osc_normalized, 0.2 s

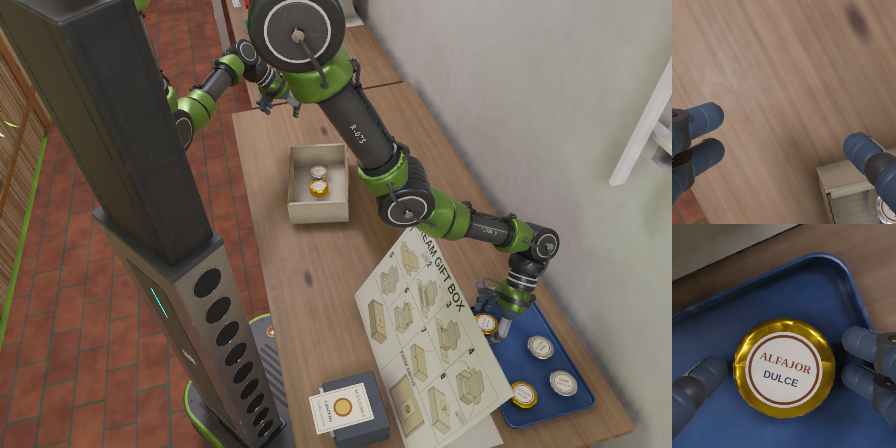R 306 -518 26, -19 25 -95, 80 60 0, 66, tips 0 -42 145, 12 42 147, -12 41 147. L 485 301 164, 31 18 -93, 38 -92 -6, 69, tips 0 44 145, 12 -43 147, -12 -42 147. Base. Camera -351 -675 1052, 49 46 -74, 65 -76 -4

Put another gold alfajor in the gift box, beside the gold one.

[0.000, 0.000, 0.000, 0.000, 0.000, 0.000, -0.06, 0.000, 0.000, 0.000, 0.000, 0.000, 0.000, 0.000, 0.000, 0.000, 0.000, 0.000, 0.000, 0.000, 0.000, 0.000, -0.11, 0.000, 0.000, 0.000, 0.000, 0.000, 0.000, 0.000, 0.000, 0.000, 0.000, 0.000, 0.000]
